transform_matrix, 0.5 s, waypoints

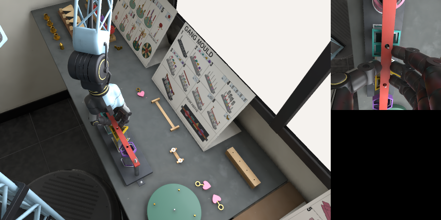R 278 -260 129, 8 -8 -99, 69 -72 11, 12, tips 0 -19 175, 30 17 177, 0 17 178, -30 17 178. Camera -172 -514 905, 57 9 -82, 23 -97 6
matrix: 0.723 0.686 0.078 0.278 0.691 -0.718 -0.084 -0.260 -0.002 0.115 -0.993 0.129; gripper: 0.012; thumb: 0.000 -0.019 0.175; index: 0.030 0.017 0.177; middle: 0.000 0.017 0.178; ring: -0.030 0.017 0.178

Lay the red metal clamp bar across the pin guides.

matrix: 0.723 0.687 0.078 0.278 0.691 -0.718 -0.084 -0.260 -0.002 0.115 -0.993 0.132; gripper: 0.017; thumb: 0.000 -0.022 0.176; index: 0.030 0.019 0.178; middle: 0.000 0.019 0.179; ring: -0.030 0.019 0.178
